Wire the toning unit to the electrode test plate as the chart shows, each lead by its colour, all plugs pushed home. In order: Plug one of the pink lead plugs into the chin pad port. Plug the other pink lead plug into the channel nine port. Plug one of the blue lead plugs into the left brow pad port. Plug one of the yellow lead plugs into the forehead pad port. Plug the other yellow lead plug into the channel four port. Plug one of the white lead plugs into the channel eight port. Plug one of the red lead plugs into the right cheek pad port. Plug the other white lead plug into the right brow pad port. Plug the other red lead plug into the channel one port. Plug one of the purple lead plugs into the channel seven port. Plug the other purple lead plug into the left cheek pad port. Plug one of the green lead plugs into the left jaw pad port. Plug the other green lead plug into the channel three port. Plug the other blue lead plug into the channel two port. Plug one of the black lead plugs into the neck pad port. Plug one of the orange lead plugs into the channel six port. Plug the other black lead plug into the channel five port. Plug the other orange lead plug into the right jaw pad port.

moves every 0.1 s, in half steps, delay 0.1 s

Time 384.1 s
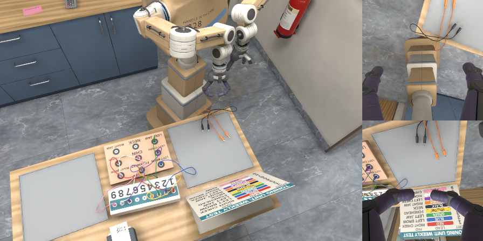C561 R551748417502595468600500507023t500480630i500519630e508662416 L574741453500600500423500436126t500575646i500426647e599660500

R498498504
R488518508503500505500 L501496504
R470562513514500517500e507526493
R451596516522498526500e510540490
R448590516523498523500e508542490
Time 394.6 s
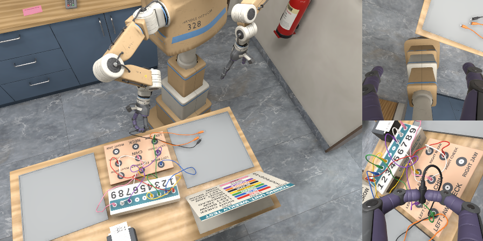C561 R460776384483574435432539563005t500489629i500510630e441687407 L574741453500600500423500436126t500575646i500426647e600660500

R476522500485484520500e463550527 L496496505
R487522502485488517500e509540499
R498526504487488516500
R499528506487486516500t500513492i500480486
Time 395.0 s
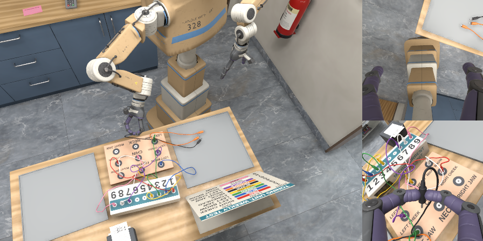C561 R453782382481564425419533549005t500489629i500510630e432698412 L574741453500600500423500436126t500575646i500426647e600660500

R494530506485486517500t500510494i500483490
R498546504475484527500t500507496i500488493
R499566506466482540500
R500570507461484543500t500508495i500486492
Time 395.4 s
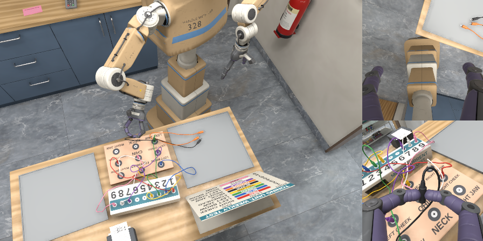C561 R452791381480549415410524536005t500489629i500510630e440708411 L575741453500600500423500436126t500575646i500426647e600660500

R501566509460488541500t500510494i500484490
R504558509469492533500t500511493i500482489
R503548508479496522500t500512492i500480487
R502528503t500514491i500478485
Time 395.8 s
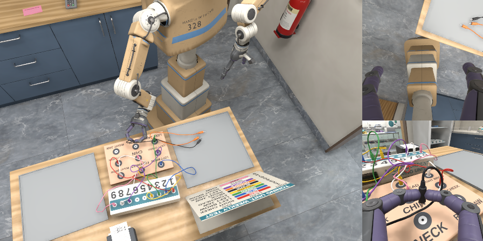C561 R451805382477518404403504524005t500489629i500510630e453733418 L575741453500600500423500436126t500575646i500426647e600660500

R502506503497500502500
R501498502500500500500t500513491i500480486
R499498503t500509494i500485490
R499498503t500506496i500489494
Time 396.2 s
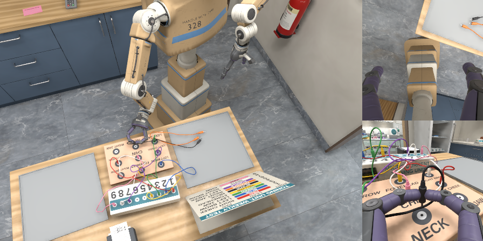C561 R452809382477512403403500523005t500489630i500510631e457739422 L574741453500600500423500436126t500575646i500426647e600660500

R499504503497500499500
R499512503491500501500
R499516503489500502500
R501516504489500502500t500507496i500489493
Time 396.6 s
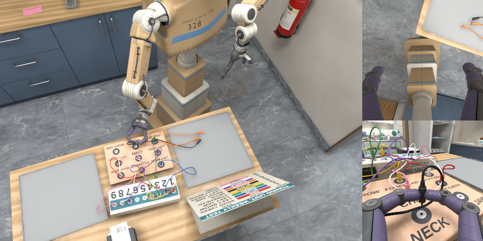C561 R452810382478509403403501523005t500489630i500510631e458742424 L574741453500600500423500436126t500575646i500426647e600660500

R501510504t500509495i500486492
R501506504t500511494i500484490
R501504502t500508496i500488493
R501504502t500507496i500489494
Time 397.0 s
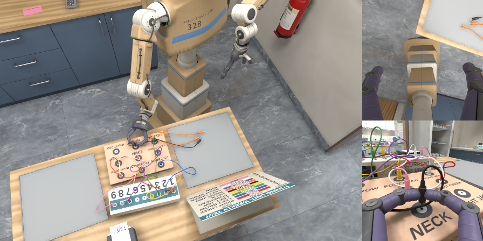C561 R452813382478504403403501523005t500489630i500510631e462746429 L574741453500600500423500436126t500575646i500426647e600660500

R499506503
R501508504t500508496i500488493
hold
Rt500509494i500485491
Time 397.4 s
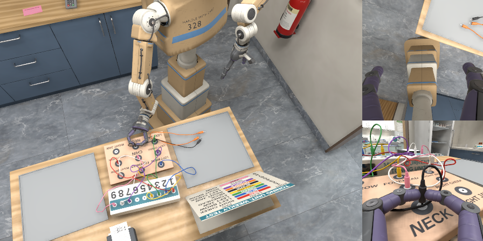C561 R452815382478504403403501523005t500489630i500510631e463747430 L575741453500600500423500436126t500575646i500426647e600660500

Rt500511493i500483489
Rt500512492i500481487
R499498503t500514491i500478485
R499506503t500514490i500478484
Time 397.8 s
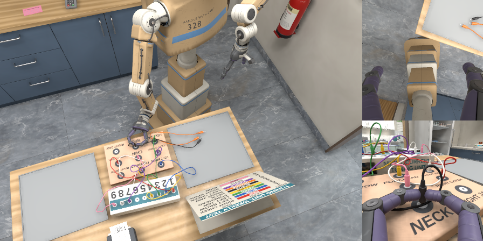C561 R452816382477505403403501523005t500489630i500511631e463748430 L574741453500600500423500436126t500575646i500426647e600660500

R501512504
R502516506
R501516504
R501514504
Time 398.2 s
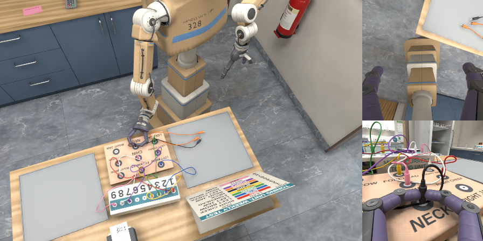C561 R452817382478504403403501522005t500489630i500511631e465749433 L575741453500600500423500436126t500575646i500426647e600660500

hold
R499502506
R499494506
R501494504
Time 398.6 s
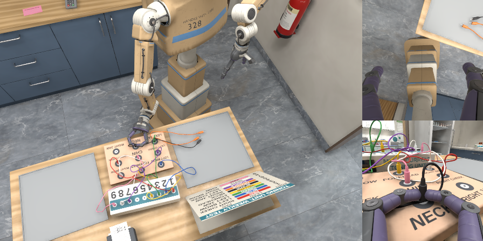C561 R452818382478505403403501522005t500489630i500511631e465750433 L575741453500600500423500436126t500575646i500426647e599660500

R501494504
hold
Rt500513491i500479485
Rt500510494i500484490
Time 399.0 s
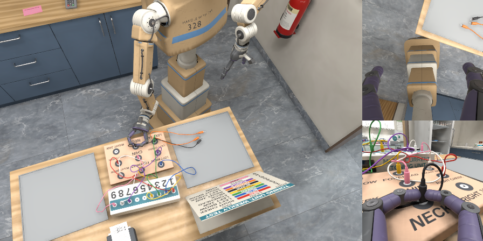C561 R452817382477505403403501523005t500489630i500511631e464749432 L574741453500600500423500436126t500575646i500426647e600660500

Rt500507496i500488493
R501494504
R502494506
hold
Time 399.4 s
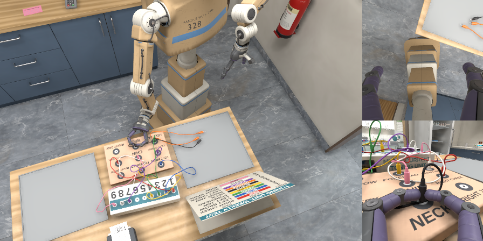C561 R452817382477505403403501523005t500489630i500510631e464749432 L574741453500600500423500436126t500575646i500426647e600660500

Rt500509495i500486492
Rt500510494i500484490
Rt500512492i500482488
R501494504498500501500t500510493i500483489
Rt500504496i500491494
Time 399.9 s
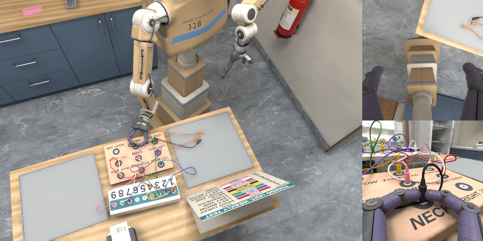C561 R452817383477505403403501523005t500489630i500511631e464749432 L574741453500600500423500436126t500575646i500426647e600660500

Rt500496500i500502498
R501496504t500493500i500507499
Rt500493501i500508500
Rt500494500
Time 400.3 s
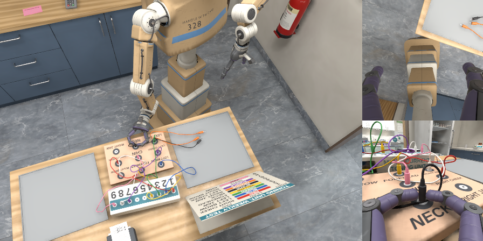C561 R452817383477504403403500523014t500484630i500514630e464749432 L575741453500600500423500436126t500575646i500426647e600660500

Ri500502500
hold
hold
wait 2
R500492500511500498500t500501500
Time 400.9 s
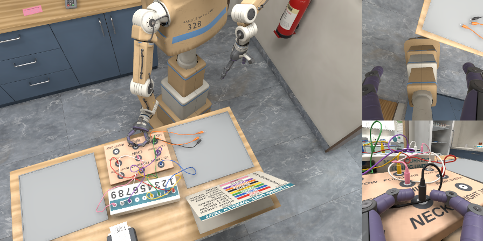C561 R452817383477504403403500523022t500480630i500518630e464749432 L574741453500600500423500436126t500575646i500426647e600660500

R500490500518500495500
R498488501521500495500t500501500
R498488501523500494500t500501500
R500486500523500494500
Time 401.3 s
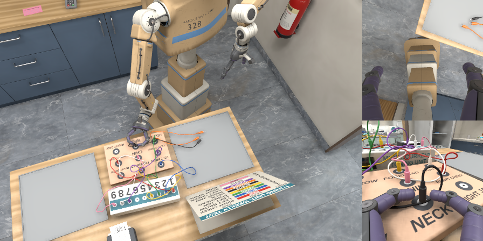C561 R452816383478516404403500523021t500481630i500518630e461743426 L574741453500600500423500436126t500575646i500426647e600660500

R500488500521500495500
R497488499521500495500
R497488499519502497500
R499492503513502498500
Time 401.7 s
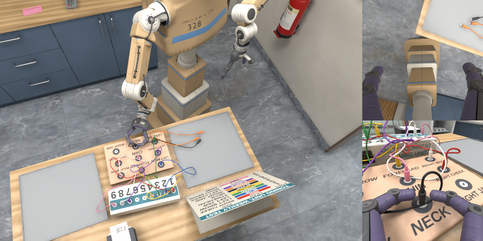C561 R451815382479533408403501522020t500482630i500518630e458734418 L574741453500600500423500436126t500575646i500426647e600660500

hold
hold
Rt500505500i500495500
hold
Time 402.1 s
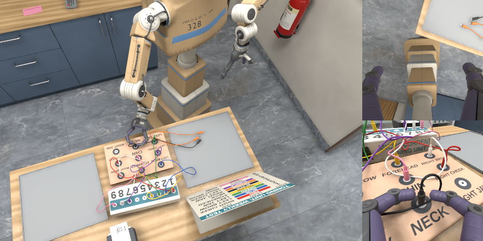C561 R451814382479538410403500523019t500482630i500518630e458731415 L574741453500600500423500436126t500575646i500426647e600660500

R501496502i500495500
Rt500501500i500495500
Rt500498500i500495500
Ri500498500
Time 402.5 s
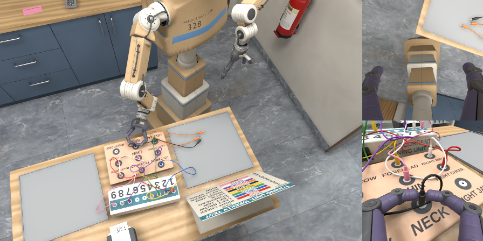C561 R451814382479538410403500523009t500486630i500512631e458731415 L575741453500600500423500436126t500575646i500426647e600660500

Rt500505497i500493496
Rt500511494i500486490
Rt500512493i500483488
hold
Rt500512494i500481488
Rt500512493i500481487
Rt500513493i500480487
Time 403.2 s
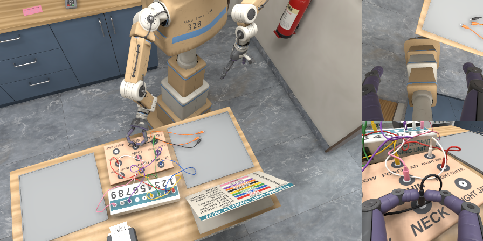C561 R451814382479538410403500523006t500487629i500510630e458731415 L574741453500600500423500436126t500575646i500426647e600660500

Rt500513492i500479485
R499502503
R499508503i500478484
R501514504
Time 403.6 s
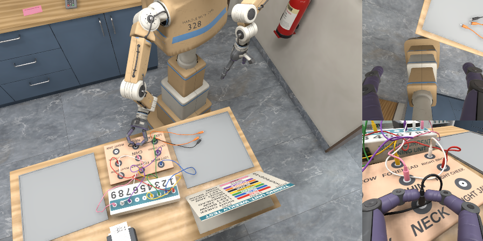C561 R451814382479538410403500523006t500488629i500510630e458731415 L575741453500600500423500436126t500575646i500426647e600660500

R501520504
R499518506502500499500
R500510507
R500498507
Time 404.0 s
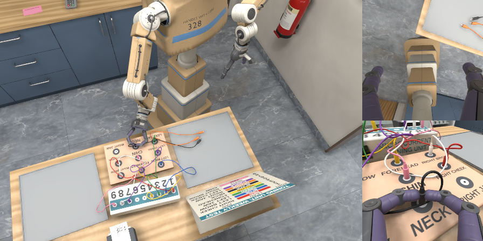C561 R451816382479537410403500523005t500488629i500510630e460733416 L575741453500600500423500436126t500575646i500426647e599660500

R500490507
R501488504
hold
Rt500510494i500483489
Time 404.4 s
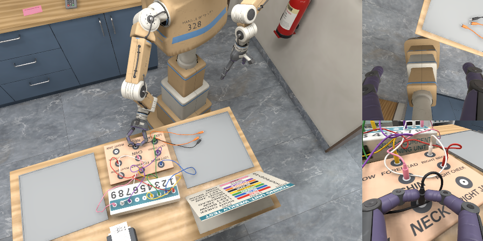C561 R451816382479539410403500523006t500488629i500510630e458732415 L574741453500600500423500436126t500575646i500426647e600660500

Rt500507496i500489493
Rt500506497i500490494
R501494504
Rt500503498i500494497
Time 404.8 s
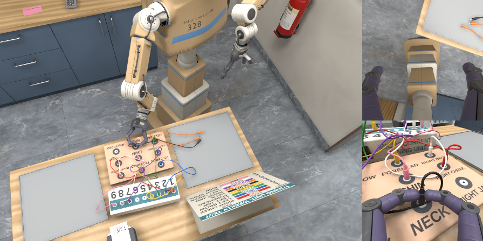C561 R451815382479538410403500523006t500488629i500510631e458732416 L575741453500600500423500436126t500575646i500426647e600660500

R499496503t500500499i500499500
Rt500498500i500502500
Rt500496500i500504500
Rt500494500i500507499
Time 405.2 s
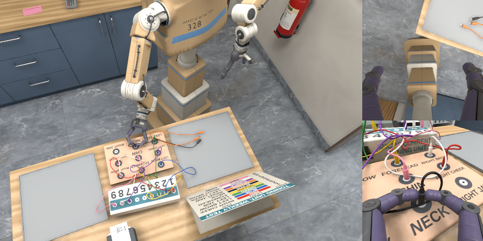C561 R451815382479538410403500523009t500486630i500511631e458732416 L575741453500600500423500436126t500575646i500426647e600660500

hold
Rt500499500
Ri500501500
hold
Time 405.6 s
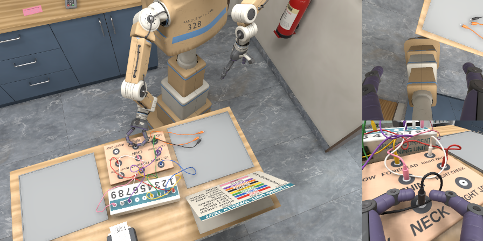C561 R451815382479538410403500523020t500481630i500518630e458732416 L574741453500600500423500436126t500575646i500426647e600660500

R499502503
R499508503
hold
R502498503
hold
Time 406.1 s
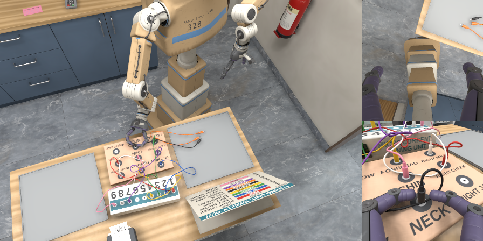C561 R451817382479538410403500523019t500482630i500518630e459733416 L574741453500600500423500436126t500575646i500426647e600660500

Rt500505500i500495500
hold
Rt500504500i500495500
Rt500500501i500495500
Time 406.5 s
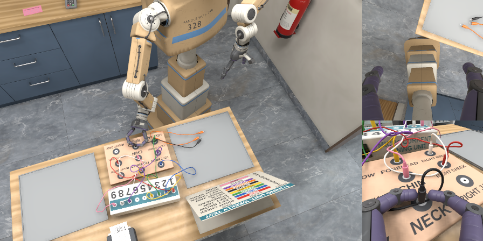C561 R451817382479538410403500523012t500485630i500514630e459733416 L574741453500600500423500436126t500575646i500426647e600660500

R499496503t500498500i500495500
Rt500501499i500497499
Rt500508495i500490493
Rt500513492i500483488
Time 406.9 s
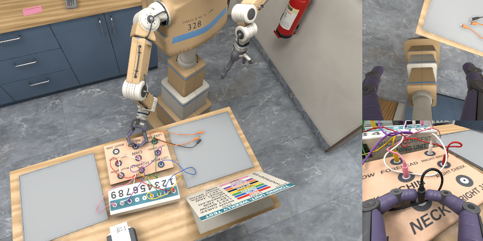C561 R451817382479538410403500523009t500485630i500510631e459733416 L574741453500600500423500436126t500575646i500426647e600660500

Rt500513492i500481487
Rt500513492i500480486
Rt500513492
Ri500479486
Rt500513492
hold
R499492503
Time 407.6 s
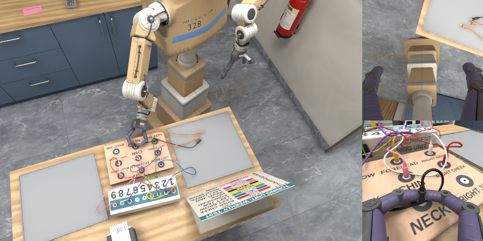C561 R451817382479538410403500523006t500488629i500510630e459733416 L574741453500600500423500436126t500575646i500426647e600660500

R499488503
R501486502
R501482502
R501484504
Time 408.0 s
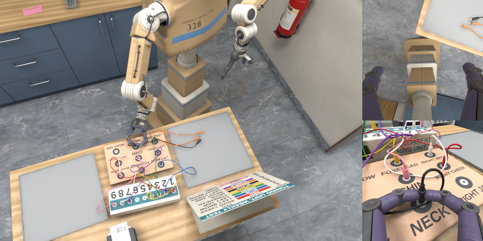C561 R451815382479538410403500523006t500488629i500510630e459732416 L574741453500600500423500436126t500575646i500426647e600660500

R501484504
R499482503
R499478503
R502476503
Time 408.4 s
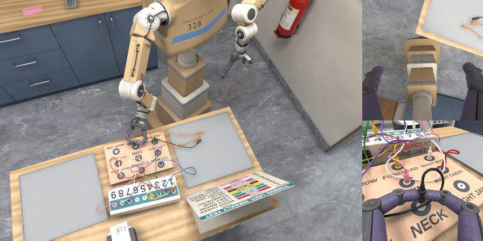C561 R451812382479538410403500523005t500488629i500510630e457730415 L575741453500600500423500436126t500575646i500426647e600660500

R499480503
hold
hold
R502496503
hold
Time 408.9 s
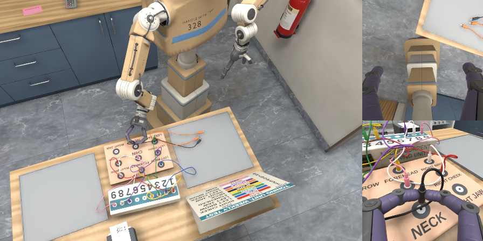C561 R451809382479538410403500523005t500488629i500510630e454728414 L574741453500600500423500436126t500575646i500426647e600660500

hold
R500500510497512502500
R499502513492524503500
R499502513492530503500
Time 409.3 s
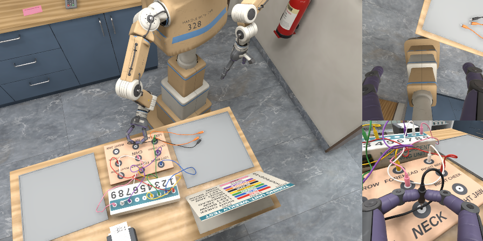C561 R451810382475537411404500526005t500488629i500510630e453729415 L575741453500600500423500436126t500575646i500426647e600660500

R499502513493530504500
R498500511493528504500
R498500511492528503500
R499502513492530503500
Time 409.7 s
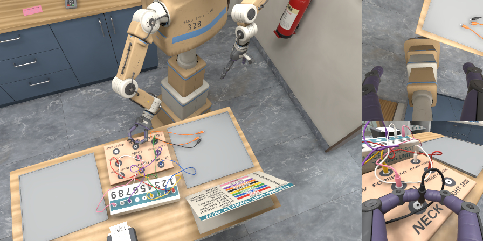C561 R450811385455531417412499548005t500488629i500510630e447735422 L574741453500600500423500436126t500575646i500426647e600660500

R499502513492528503500
R498504511497516502500
R499506506
R502502496
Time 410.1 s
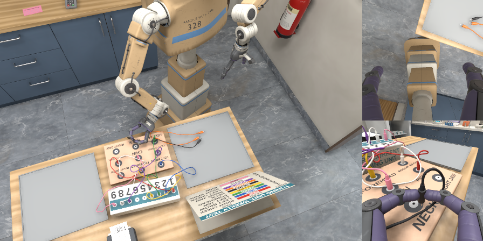C561 R449812387439527426423499563005t500488629i500510630e448742428 L575741453500600500423500436126t500575646i500426647e600660500

R507498488
R508496487
R507494488
R504494492
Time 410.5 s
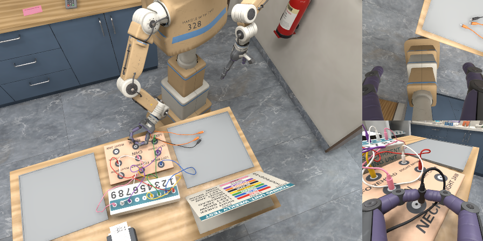C561 R450813384439527425422499563005t500488629i500510630e450742427 L574741453500600500423500436126t500575646i500426647e600660500

R502492499
R501494502t500513492i500479484
hold
hold
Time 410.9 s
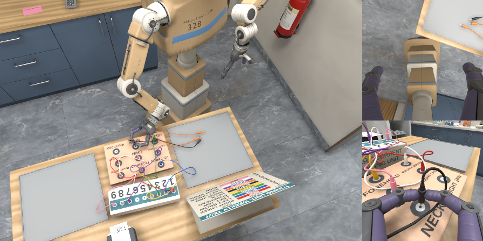C561 R451812383439527425422499563005t500488629i500510630e450741427 L574741453500600500423500436126t500575646i500426647e600660500

hold
R501494502497500502500
hold
R502498503497500502500
R502502503
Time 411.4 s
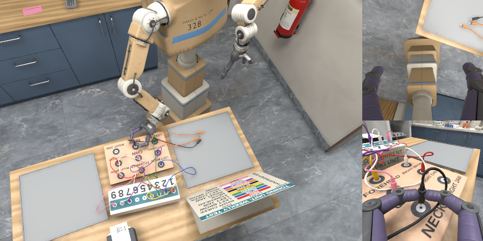C561 R451812383439525425422499563005t500488629i500510630e451742427 L574741453500600500423500436126t500575646i500426647e600660500

R501504502
R499504503
R499506503
R501506504
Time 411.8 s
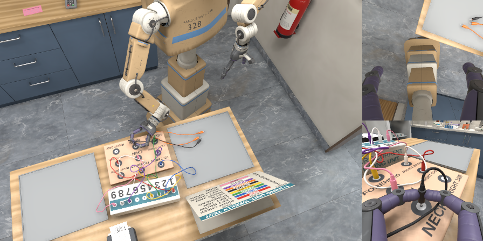C561 R451814383439524425422499563005t500488629i500510630e453743427 L574741453500600500423500436126t500575646i500426647e600660500

hold
hold
R501498502
hold
